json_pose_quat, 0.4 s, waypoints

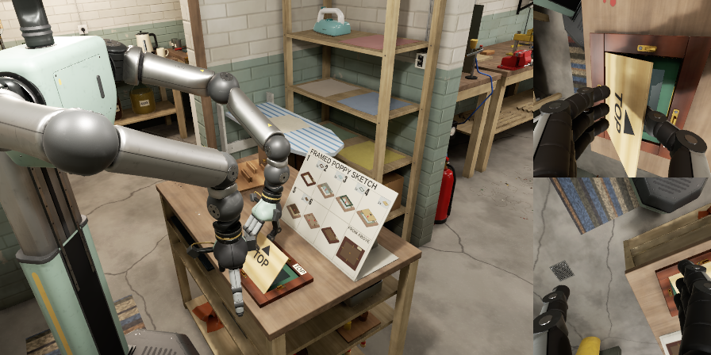R 525 -196 200, -1 0 -100, -36 93 0, 126, tips 0 -75 145, 23 74 147, 0 74 147, -23 74 147. L 529 95 102, -23 -21 -95, 73 61 -31, 33, tips 0 27 145, 23 -23 147, 0 -23 147, -23 -23 146. Base. Camera 751 -869 878, -17 86 -48, 99 16 -5
{"right": {"position": [0.525, -0.196, 0.200], "rotation": [0.003, 0.185, -0.983, -0.002], "gripper": 0.126, "thumb": [0.000, -0.075, 0.145], "index": [0.023, 0.074, 0.147], "middle": [0.000, 0.074, 0.147], "ring": [-0.023, 0.074, 0.147]}, "left": {"position": [0.529, 0.095, 0.102], "rotation": [0.062, -0.418, -0.895, 0.144], "gripper": 0.033, "thumb": [0.000, 0.027, 0.145], "index": [0.023, -0.023, 0.147], "middle": [0.000, -0.023, 0.147], "ring": [-0.023, -0.023, 0.146]}, "base": [0.000, 0.000, 0.000]}

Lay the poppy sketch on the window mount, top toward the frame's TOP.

{"left": {"position": [0.544, 0.106, 0.049], "rotation": [0.059, -0.415, -0.900, 0.120], "gripper": 0.065, "thumb": [0.000, 0.045, 0.145], "index": [0.023, -0.039, 0.147], "middle": [0.000, -0.039, 0.147], "ring": [-0.023, -0.039, 0.146]}}
